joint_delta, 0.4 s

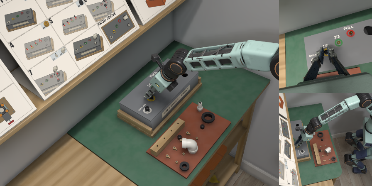R joints -24 32 3 86 -9 31 11, 660 291 926, 50 19 -85, 36 -93 0, 15. Torso joints 229. Base. Camera -160 704 1871, 64 -28 -71, -49 -87 -10

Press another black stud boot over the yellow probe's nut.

R499502500494500509499515 B500500500
